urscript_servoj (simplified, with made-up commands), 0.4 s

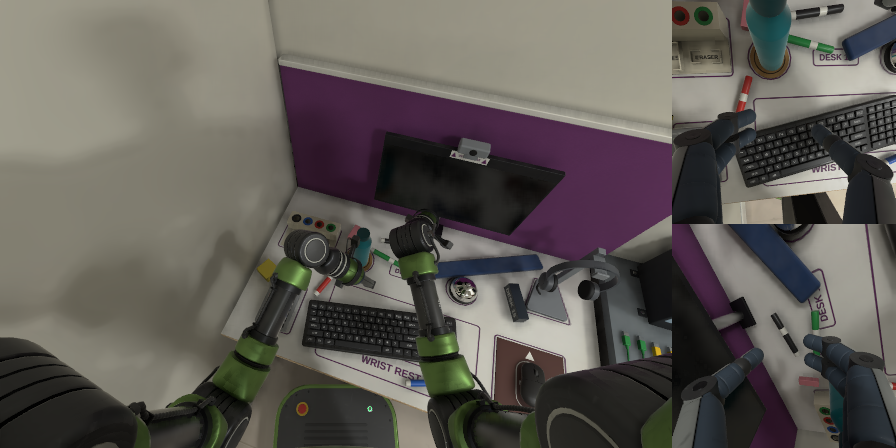R joints -9 -3 108 -41 -62 -128, 551 -230 922, 28 -15 -95, -77 56 -31, 44, tips 0 -31 145, 12 29 146, -12 30 146. L joints -26 -2 110 43 -89 90, 430 -40 920, 25 -19 -95, -45 -89 6, 61, tips 0 39 146, 12 -38 147, -12 -39 147. Torso joints 697. Base. Head 0 57. Camera 103 6 1689, 54 0 -84, 0 -100 0
right: servoj([-0.1651, -0.0572, 1.8831, -0.7167, -1.0829, -2.2378])
right: rq_move(167)
right: set_thumb([0.000, -0.031, 0.145])
right: set_index([0.012, 0.029, 0.146])
right: set_middle([-0.012, 0.030, 0.146])
left: servoj([-0.4584, -0.0380, 1.9122, 0.7552, -1.5577, 1.5747])
left: rq_move(132)
left: set_thumb([0.000, 0.039, 0.146])
left: set_index([0.012, -0.038, 0.147])
left: set_middle([-0.012, -0.039, 0.147])
set_torso([0.697])
set_base([0.000, 0.000, 0.0000])
set_head([-0.0001, 0.9963])

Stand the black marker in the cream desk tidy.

right: servoj([-0.1673, -0.0572, 1.8815, -0.7196, -1.0800, -2.2336])
right: rq_move(166)
left: servoj([-0.4566, -0.0373, 1.9110, 0.7554, -1.5586, 1.5731])
left: set_index([0.012, -0.039, 0.147])
set_base([0.000, 0.005, 0.0180])
set_head([0.0012, 0.9956])
